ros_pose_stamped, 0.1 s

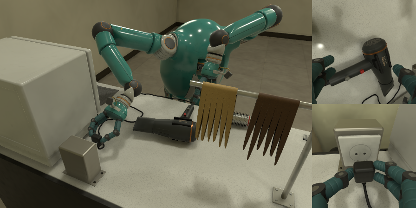R 468 -652 81, 55 -73 -42, -78 -63 7, 29, tips 0 -23 145, 12 24 146, -12 23 146. L 468 -239 146, 24 -34 -91, 45 -79 42, 100, tips 0 59 146, 12 -59 146, -12 -58 147. Camera 1127 -672 632, -79 29 -55, 35 94 -1
right_pose: {position: {x: 0.4676, y: -0.6523, z: 0.0807}, orientation: {x: 0.768, y: -0.346, z: 0.472, w: 0.260}}
right_gripper: {position: 0.0294}
right_thumb: {thumb_x: 0.0000, thumb_y: -0.0232, thumb_z: 0.1447}
right_index: {index_x: 0.0115, index_y: 0.0235, index_z: 0.1461}
right_middle: {middle_x: -0.0115, middle_y: 0.0230, middle_z: 0.1462}
left_pose: {position: {x: 0.4676, y: -0.2387, z: 0.1463}, orientation: {x: 0.943, y: 0.253, z: 0.075, w: 0.202}}
left_gripper: {position: 0.1003}
left_thumb: {thumb_x: 0.0000, thumb_y: 0.0592, thumb_z: 0.1457}
left_index: {index_x: 0.0115, index_y: -0.0585, index_z: 0.1464}
left_middle: {middle_x: -0.0115, middle_y: -0.0580, middle_z: 0.1466}

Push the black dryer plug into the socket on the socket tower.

right_pose: {position: {x: 0.4730, y: -0.6551, z: 0.0827}, orientation: {x: 0.771, y: -0.341, z: 0.474, w: 0.252}}
right_gripper: {position: 0.0149}
right_thumb: {thumb_x: 0.0000, thumb_y: 0.0105, thumb_z: 0.1272}
right_index: {index_x: 0.0115, index_y: -0.0034, index_z: 0.1352}
right_middle: {middle_x: -0.0115, middle_y: -0.0039, middle_z: 0.1346}
left_thumb: {thumb_x: 0.0000, thumb_y: 0.0591, thumb_z: 0.1457}
left_index: {index_x: 0.0115, index_y: -0.0581, index_z: 0.1464}
left_middle: {middle_x: -0.0115, middle_y: -0.0587, middle_z: 0.1465}
